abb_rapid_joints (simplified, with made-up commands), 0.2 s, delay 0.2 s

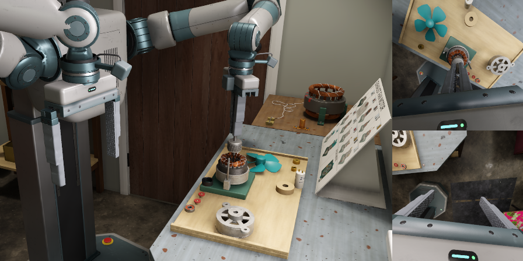R joints -24 123 31 122 -63 77 -135, 457 -376 263, 0 0 -100, 0 -100 0, 128. L joints 109 31 -103 114 -76 81 -48, 529 108 187, 0 0 -100, 79 -61 0, 9. Torso joints 647. Base. Camera 993 -867 635, -48 79 -39, 84 53 4
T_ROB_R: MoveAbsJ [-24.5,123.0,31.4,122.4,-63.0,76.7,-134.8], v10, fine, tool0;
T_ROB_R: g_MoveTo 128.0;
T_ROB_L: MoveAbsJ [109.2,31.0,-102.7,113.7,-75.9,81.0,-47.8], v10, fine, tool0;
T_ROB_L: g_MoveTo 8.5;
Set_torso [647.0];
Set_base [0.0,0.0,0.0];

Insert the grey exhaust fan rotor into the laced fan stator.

T_ROB_L: MoveAbsJ [107.2,31.0,-103.7,114.5,-78.4,79.6,-46.9], v80, fine, tool0;
T_ROB_L: g_MoveTo 0.0;
